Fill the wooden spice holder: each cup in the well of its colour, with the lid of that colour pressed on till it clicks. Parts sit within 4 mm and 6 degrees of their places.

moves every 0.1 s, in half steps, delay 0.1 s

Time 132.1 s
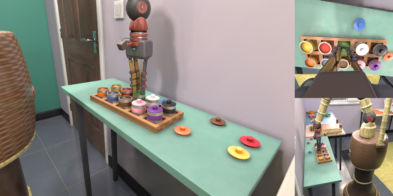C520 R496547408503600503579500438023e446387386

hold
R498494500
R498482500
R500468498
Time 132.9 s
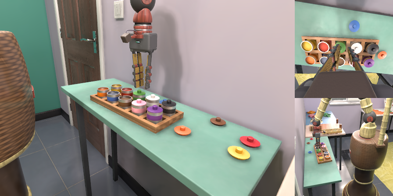C520 R501541405503600503579500438027e445384384

R596502450
R596502448
R596500450500500498500
R596500452
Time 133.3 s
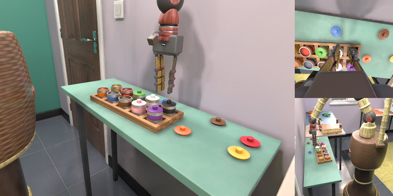C520 R522542395502600504579501438027e455390378

R596500452
R596502452
R596504452
R594508454
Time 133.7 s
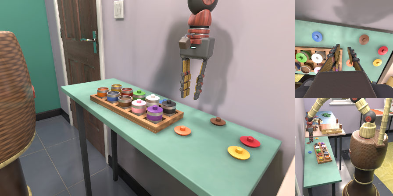C520 R544543385502600504579501438027e465400371

R585520457
R575530462
R547534477
R521530488
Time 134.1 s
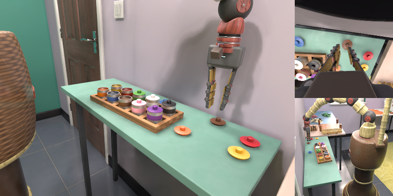C520 R562549376502600504579501438027e475414366

R502516498
hold
R496494502500500498500
hold
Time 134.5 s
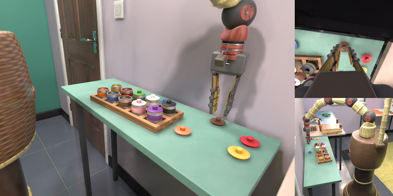C520 R563552375503600504579500438027e477419365

R498500500
R498512500
R498526500500500500481
R496528500
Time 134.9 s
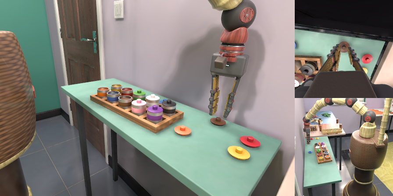C520 R563554375503600504579500438027e477420365

R498520500
R498508500
hold
hold
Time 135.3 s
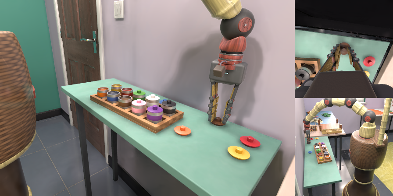C520 R563559375503600504579500438024e478424365

hold
R498496502
hold
hold
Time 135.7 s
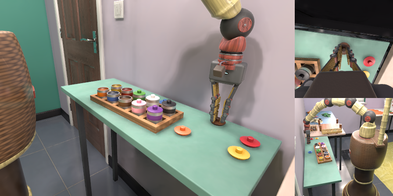C520 R563559375503600504579500438014e478424365

hold
hold
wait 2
R496494500
hold
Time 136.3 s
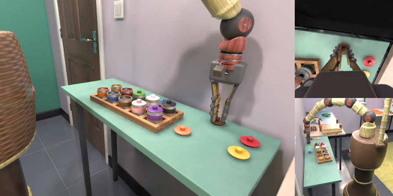C520 R563559375503600504579500438013e478424366

hold
hold
R496482502
R494464503
R481436504
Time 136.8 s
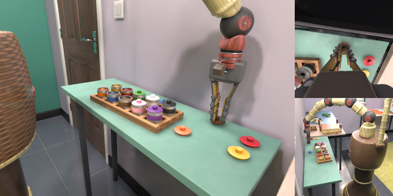C520 R563557375503600504579500438013e478423365

R463422508
R442418514
R424428518
R409448522
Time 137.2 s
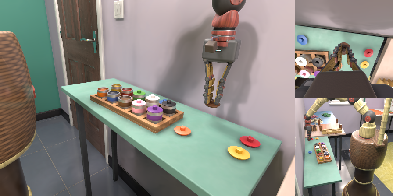C520 R554542377504600504579499438013e471408366

R401462523
R397478525
R394484526
R392492526
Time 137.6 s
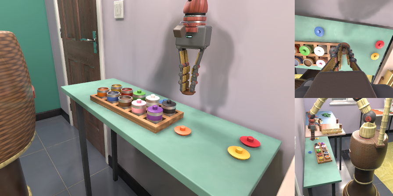C520 R534535382504600504579499438013e459392369

R392496526
R395498524
R395498524
R395496524
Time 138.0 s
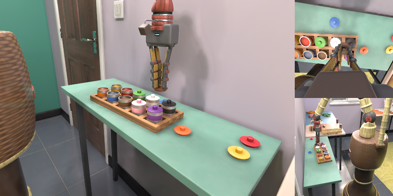C520 R512535388504600504579499438013e448382372

R394498526
R401502525
R409508522
R434512515
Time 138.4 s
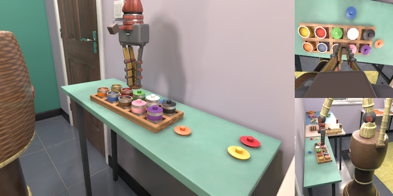C520 R490535393504600504579499438013e438376375

R461514508
R484510502
hold
hold
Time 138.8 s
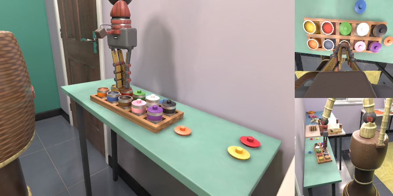C520 R483538395503600504579500438013e436376377

hold
hold
hold
hold
R500498498
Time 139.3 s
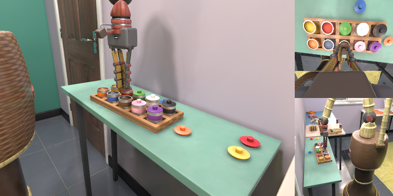C520 R483538395503600504579500438013e436376377

hold
hold
hold
R498510500
R500526500
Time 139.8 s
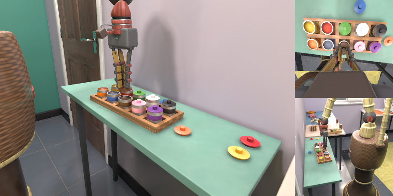C520 R483538395503600504579500438013e436376377

R500534500
R500530498
R496524498
R494518497
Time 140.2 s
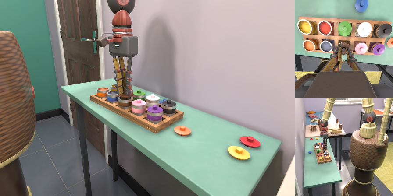C520 R484545395503600504579500438013e440381379

R494516497
R494516497
hold
R494516497
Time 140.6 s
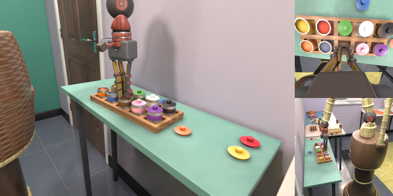C520 R483547395503600504579500438013e441382379

hold
hold
R496504500
R498496500500500500514
R498492500
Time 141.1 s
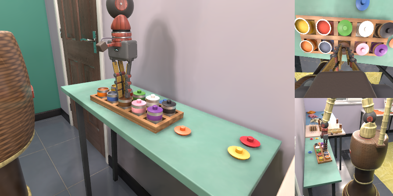C520 R483547395503600504579500438013e441382379

hold
R498494498
hold
hold
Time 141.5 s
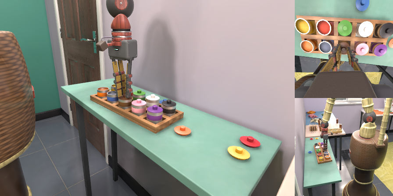C520 R483547395503600504579500438025e441382379

R498494500
R498482500
R502468498
R519468488
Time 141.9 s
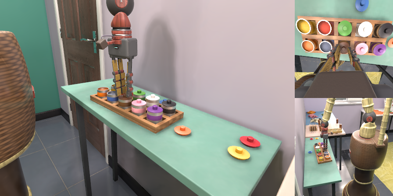C520 R484545395503600504579500438027e440381378

R543478475
R571490462498500502500
R590496452
R598498449
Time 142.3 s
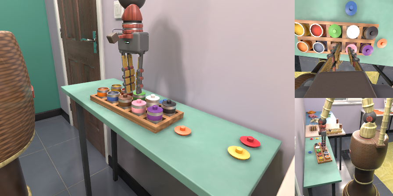C520 R495541389503600504579500438028e442380375

R599498447
R597498446498500500500
R597500446
R596502448498500500500
